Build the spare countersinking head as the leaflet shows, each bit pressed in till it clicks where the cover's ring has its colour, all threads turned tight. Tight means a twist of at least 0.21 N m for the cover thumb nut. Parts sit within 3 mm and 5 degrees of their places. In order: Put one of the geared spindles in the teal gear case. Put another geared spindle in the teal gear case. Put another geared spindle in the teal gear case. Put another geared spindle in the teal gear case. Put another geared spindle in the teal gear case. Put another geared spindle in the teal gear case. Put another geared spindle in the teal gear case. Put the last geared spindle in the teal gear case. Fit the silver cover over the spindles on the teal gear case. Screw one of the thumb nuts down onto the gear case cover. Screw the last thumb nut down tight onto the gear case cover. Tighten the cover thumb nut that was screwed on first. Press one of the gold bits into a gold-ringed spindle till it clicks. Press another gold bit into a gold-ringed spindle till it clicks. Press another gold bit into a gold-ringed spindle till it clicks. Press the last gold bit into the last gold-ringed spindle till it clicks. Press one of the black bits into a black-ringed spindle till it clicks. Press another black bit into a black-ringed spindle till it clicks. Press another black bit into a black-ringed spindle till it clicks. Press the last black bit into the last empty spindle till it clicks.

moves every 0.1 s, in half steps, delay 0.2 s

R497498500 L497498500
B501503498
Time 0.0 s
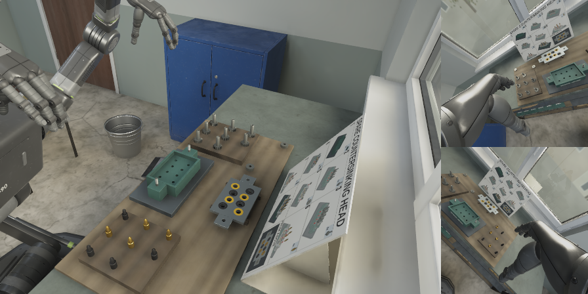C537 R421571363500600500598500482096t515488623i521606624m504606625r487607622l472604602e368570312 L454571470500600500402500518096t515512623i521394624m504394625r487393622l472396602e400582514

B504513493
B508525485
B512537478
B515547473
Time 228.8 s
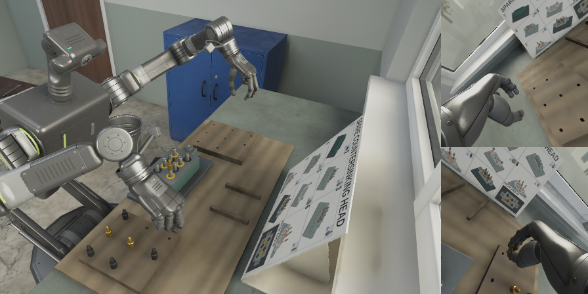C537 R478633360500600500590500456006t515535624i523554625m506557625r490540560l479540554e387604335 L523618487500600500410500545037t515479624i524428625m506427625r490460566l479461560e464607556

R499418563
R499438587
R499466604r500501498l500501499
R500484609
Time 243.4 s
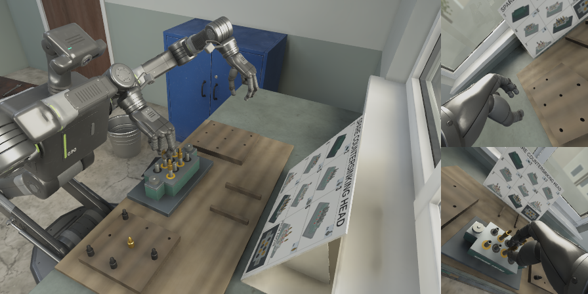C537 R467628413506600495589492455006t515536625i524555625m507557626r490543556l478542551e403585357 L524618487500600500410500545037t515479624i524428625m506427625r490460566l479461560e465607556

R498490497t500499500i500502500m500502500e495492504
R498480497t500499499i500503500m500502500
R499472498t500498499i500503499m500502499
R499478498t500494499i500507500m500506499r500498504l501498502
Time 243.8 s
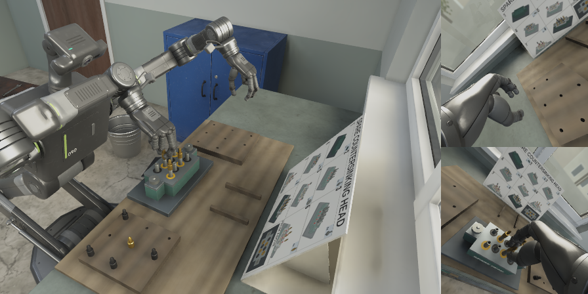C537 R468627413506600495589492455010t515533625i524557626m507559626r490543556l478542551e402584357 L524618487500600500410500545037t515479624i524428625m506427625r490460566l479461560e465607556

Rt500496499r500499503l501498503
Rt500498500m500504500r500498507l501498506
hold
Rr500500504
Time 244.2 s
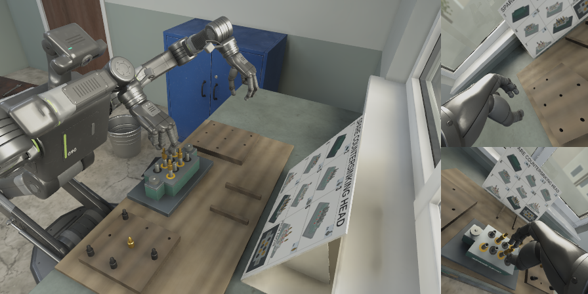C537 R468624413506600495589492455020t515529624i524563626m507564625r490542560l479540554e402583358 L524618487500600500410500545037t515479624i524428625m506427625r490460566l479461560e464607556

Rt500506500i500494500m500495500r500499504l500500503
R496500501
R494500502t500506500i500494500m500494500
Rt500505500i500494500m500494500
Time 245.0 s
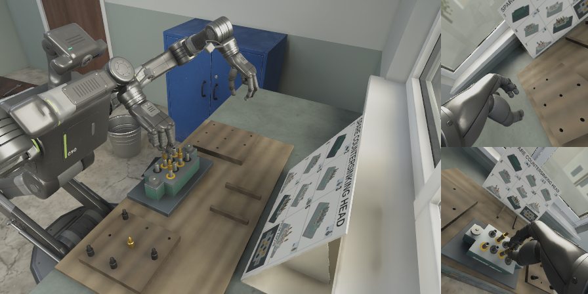C537 R468625413506600495589492455002t515538625i524553626m507555626r490540566l479539559e402583358 L524618487500600500410500545037t515479624i524428625m506427625r490460566l479461560e464607556

R496514498t501509497i499497498m499496497r500500497l500500498
R496518498t501512495i499496497m499495496
R496520498t501511496i499497498m500495498r500500497l501500497
R496522501i499497499r500500497
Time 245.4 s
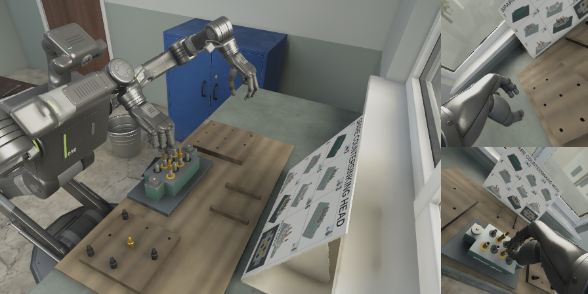C537 R467626413507600495589492455000t515540624i523550625m506554624r490540564l479539558e402583358 L523618487500600500410500545037t515479624i524428625m506427625r490460566l479461560e464607556

Rr500500497l501501498
R497516500t499509497i499495499r500500497l500500498
R497510500
R499502498r500500497l500500498
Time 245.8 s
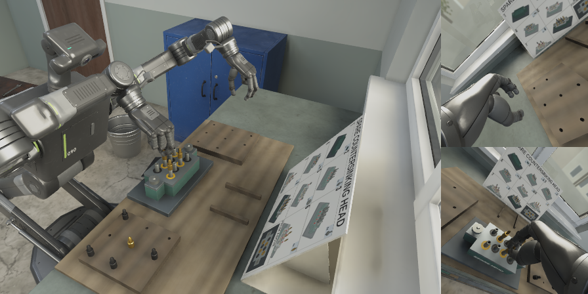C537 R467627413507600495589491455000t516540624i523551625m506553624r490540561l479540555e402584357 L523618487500600500410500545037t515479624i524428625m506427625r490460566l479461560e465607556

R499500498
hold
Ri499497498r500501499l500501498
hold
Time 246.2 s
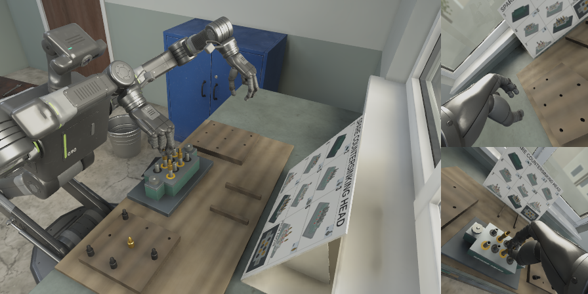C537 R467627413506600495589492455000t516540624i524550625m506553624r491540558l479540553e403584357 L524618487500600500410500545037t515479624i524428625m506427625r490460566l479461560e465607556

hold
R497500500t498507497i499498499m500497499
R497498500t499502499i500499500m500499500
Rt500499500i500501500m500501500l500500501
R499494498t500499500i500501500
R496476495t500498500i500502500m500502500
R495458486t500498500i500503500m500502500
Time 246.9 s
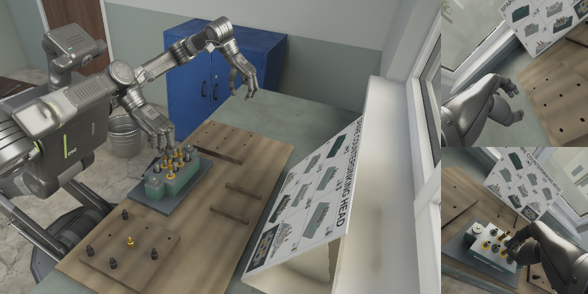C537 R467627413506600495589492455000t516539624i524551625m506554624r491540557l478541552e402584358 L524618487500600500410500545037t515479624i524428625m506427625r490460566l479461560e465607556

R488460452t500494500i501508500m500506500r500499501l500499501
R483478416501500502500t500492500i500512500m500509500r500500504l501498503
R479494389502500503500t499493500r500500503l501498503e440532430
R478500385m500505501r499501505l501499505e436534435
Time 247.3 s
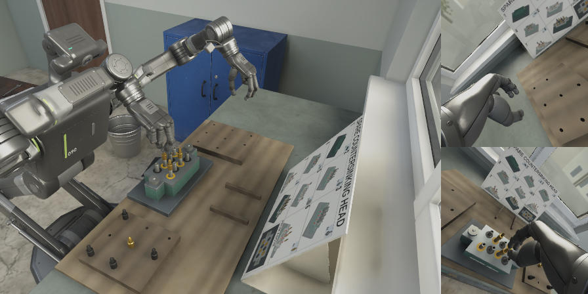C537 R466621408506600495589492455008t516535624i524557625m506558625r491540558l478540553e397584352 L524618487500600500410500544037t515479624i524428625m506427625r490460566l479461560e464607556

R478500385502500503500l500501503
R478500388r500500504l500500503
R478502388502500503500r500500502
R479506386r500500502l500500502
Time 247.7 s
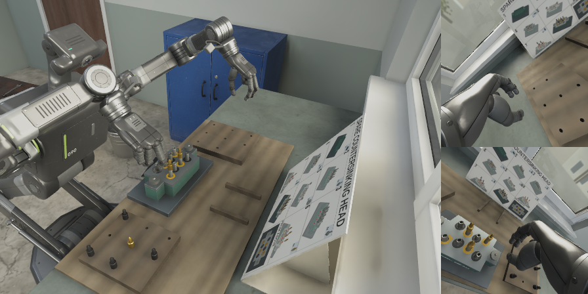C537 R463621385504600497589495455021t515529624i524565625m506565625r490541564l479539558e384592340 L523618487500600500410500545037t515479624i524428625m506427625r490460566l479461560e465607556

R481516388502500503500r500500501l500500501
R482534397502500503500e445548466
R483562419502500503500e452548471
R487582445e462550475
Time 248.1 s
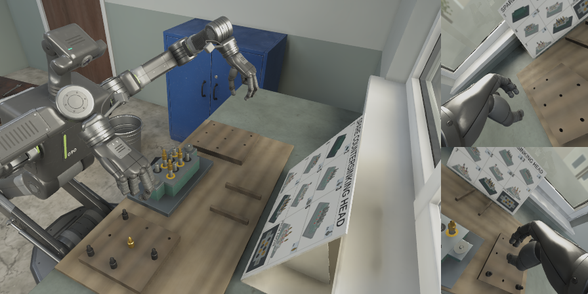C537 R459623364502600498590498456021t515529624i524565625m506565625r490540566l479539560e373602331 L523618487500600500410500545037t515479624i524428625m506427625r490460566l479461560e465607556

R493584470501500502500e478540484
R496574488
R499558498
R498546501
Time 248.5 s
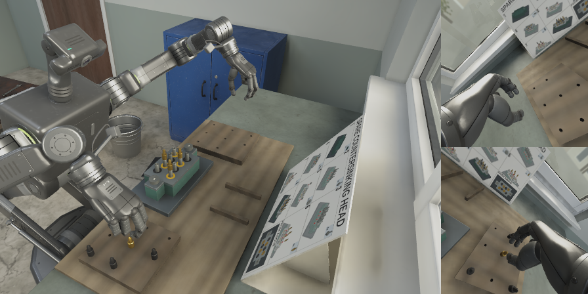C537 R458638353500600500590500456021t515529624i524565625m506565625r490540566l479539560e367610327 L523618487500600500410500545037t515479624i524428625m506427625r490460566l479461560e465607556

R498526501
hold
hold
hold
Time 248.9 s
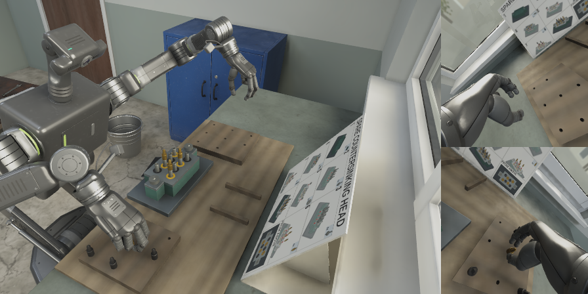C537 R458647353500600500590500456021t515529624i524565625m506565625r490540566l479539560e366612327 L523618487500600500410500545037t515479624i524428625m506427625r490460566l479461560e465607556

hold
R497498502t500501501i500499501m500497500
R497500502t500504501i500497501m500495500
Rt500504500i500496500m500495500
Rt500506500i500494500m500494500
R497498500t500506500i500494500m500494500
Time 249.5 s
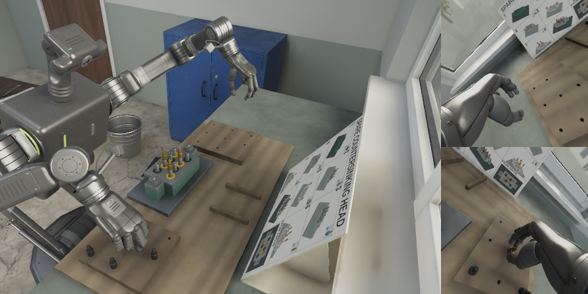C537 R458647354500600500590500456015t515532625i524562626m506561626r490540566l479539560e366612327 L523618487500600500410500545037t515479624i524428625m506427625r490460566l479461560e465607556

Rt500505500i500495500m500494500
Rt500500499i500494499m500499499
Ri500494500
Rt500500499i500495500
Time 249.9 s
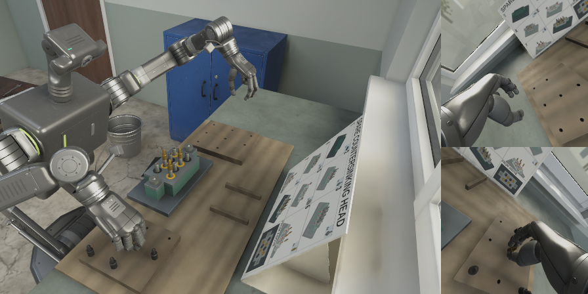C537 R457647353500600500590500456008t515534625i524556626m507557626r490540566l479539560e366612327 L523618487500600500410500545037t515479624i524428625m506427625r490460566l479461560e465607556

Rt500508498i499500499m500495499
R498490501t501513497i499499498m499494498r500500497l501500498
R498480501
R498462501t501510498m499494498r500500497l501500497
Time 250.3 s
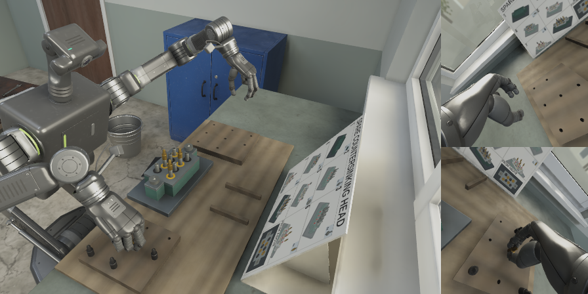C537 R457647353500600500590500456006t515535624i524554625m507557626r490540565l479539559e366612327 L523618487500600500410500545037t515479624i524428625m506427625r490460566l479461560e465607556

R498444501i499497499r500500497l501500497
R498422501t500508498m500493497r500500497
R499404506
R504396522r500500497l500500498e524446522
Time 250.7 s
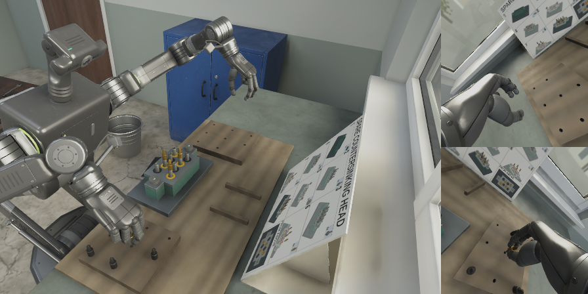C537 R458637354500600500590500456005t516536625i524555625m506557626r490540561l480539556e367609328 L523618487500600500410500545037t515479624i524428625m506427625r490460566l479461560e465607556

R508398546497500500500
R515420575
R520450599497500500500t499509497r499501498l500501498
R522476612
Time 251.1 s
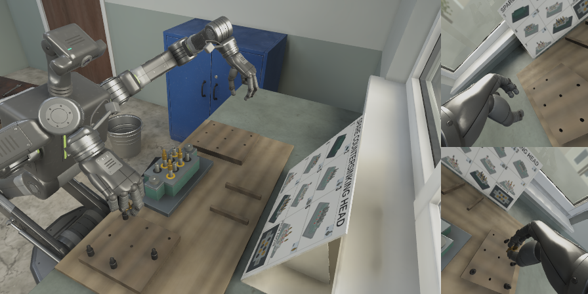C537 R459618361500600499590499455005t516536625i524555625m506557626r491540559l479539554e374598333 L523618487500600500410500545037t515479624i524428625m506427625r490460566l479461560e465607556

R523490617499500498500
R524498618499500498500t499510497i499496499r500501499l500501499e564456555
R524498618t500511497m500492497
R524498618499500498500t500512496i499496498r500501499l500501499
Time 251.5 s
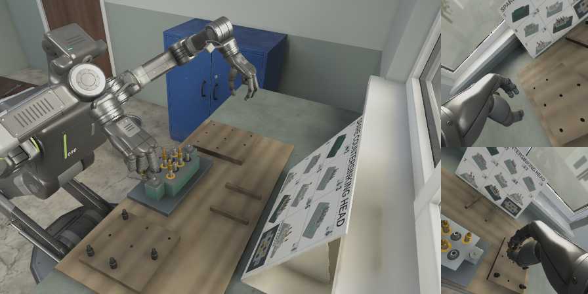C537 R464615384501600497590498456005t515536625i524554625m506557626r490541557l479540552e386589342 L524618487500600500410500545037t515479624i524428625m506427625r490460566l479461560e465607556

R522498620499500498500m500492496r500501499l500501499
R521498618
R522500615499500498500
R520514606e553478580
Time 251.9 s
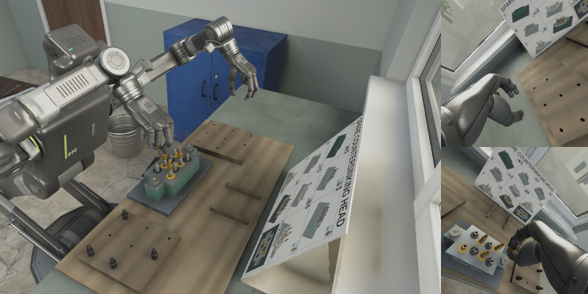C537 R469615411501600496589497455005t515536625i524554625m507557626r490542556l478542551e400582357 L524618487500600500410500545037t515479624i524428625m506427625r490460566l479461560e465607556

R517528591499498498500
R509540557
R503542525
R500530503
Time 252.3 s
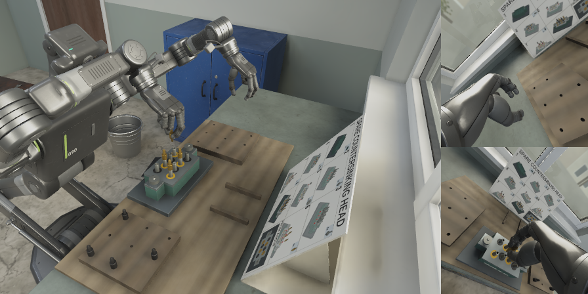C537 R473620426502600495590496456005t515536624i524554625m507557626r490542556l478542551e408579370 L524618487500600500410500545037t515479624i524428625m506427625r490460566l479461560e465607556

R498514497
R496502498499500498500
hold
hold
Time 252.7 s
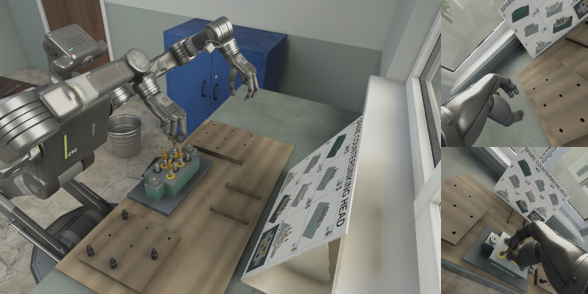C537 R473625426503600495590495456005t515536624i524554625m507557626r490542556l478542551e410581370 L523618487500600500410500545037t515479624i524428625m506427625r490460566l479461560e465607555

hold
hold
R497502500497500500500t500516495i499494498m499489495r500501500
R496506501492500499500t500517494
R497510502
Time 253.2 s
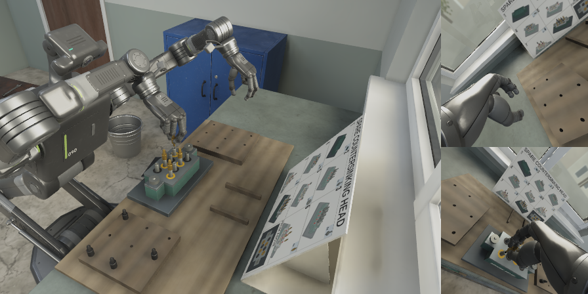C537 R473625426503600494590495456005t515536624i524554625m507557626r490542556l478542551e410580370 L524618487500600500410500545037t515479624i524428625m506427625r490460566l479461560e465607556

R496510501
R497512500
R496514498
R497516500t500517494m499488494
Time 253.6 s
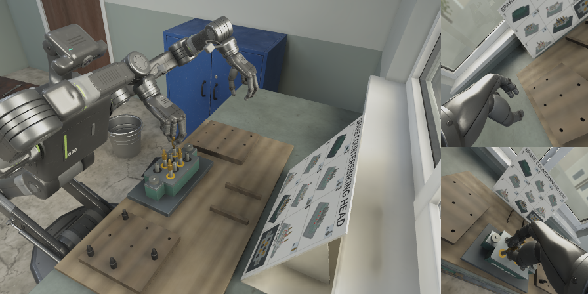C537 R473627427503600491590493456004t515536624i524553625m507557626r490543556l478542551e410580371 L524618487500600500410500545037t515479624i524428625m506427625r490460566l479461560e465607556

R497516500
R497510500
Ri498495498m498489495
hold
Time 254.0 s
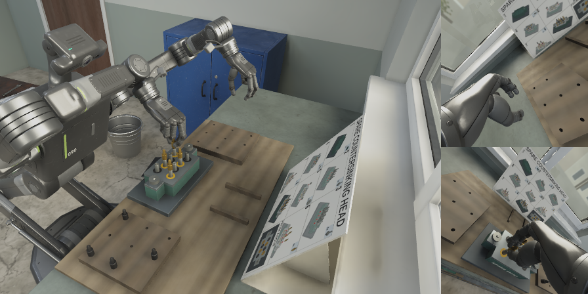C537 R472629427504600491590493456004t515536624i524553625m507557626r490543556l478542551e411581371 L523618487500600500410500545037t515479624i524428625m506427625r490460566l479461560e465607555

hold
R497502500t500509497i499497499m500494497
R499496498t501500500i501500500m501500500
R499494498t501499500i501501500m501501500
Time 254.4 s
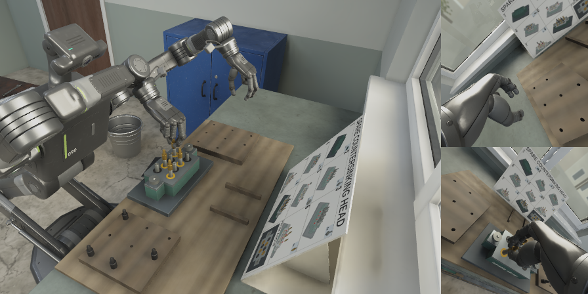C537 R472629427504600491590493456004t515536624i523553625m506557626r490543556l478542551e411581371 L524618487500600500410500545037t515479624i524428625m506427625r490460566l479461560e465607555

R498490497t500498500i500502500m501501500
R498480497t500498500i500502500m500502500
R499472496t500498500i500503500m500502500
R499478498t500495499i500507500m500506499r500498503l500499503
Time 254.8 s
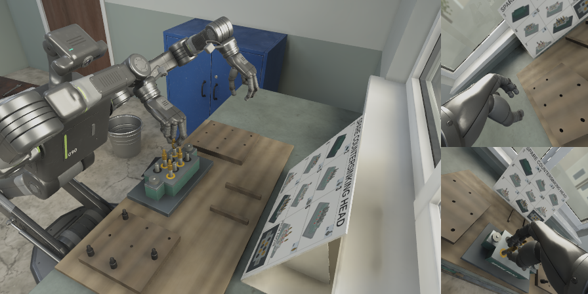C537 R473627426503600491590493456010t515533625i524556625m507559626r490543556l478542551e411581371 L524618487500600500410500545037t515479624i524428625m506427625r490460566l479461560e465607555

R499490498t500497499m500504499r500497504
Rt500498500i500505501r500498506l501498506
hold
Ri500501500l500500503
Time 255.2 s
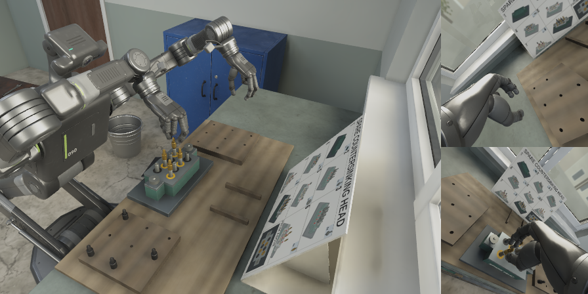C537 R473624426503600491590493456019t515530624i524562625m507564625r490540560l478540554e410580372 L524618487500600500410500545037t515479624i524428625m506427625r490460566l479461560e465607556

R494498499t500505500i499495500m499495500r500500504l500500503
R493500500t500506500i499494500
R493500500
Rt500505500i500494500m500495500
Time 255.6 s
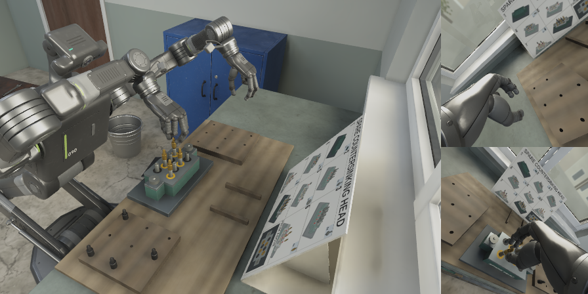C537 R473625426503600491590493456012t515533624i524560626m506560625r490540565l478539559e410580371 L524618487500600500410500545037t515479624i524428625m506427625r490460566l479461560e465607556

Rt500505500i500494500
Rt500505500i500494500m500495500
R497502500t500505500m500495500
R497506500t500502499i500498499m500499499
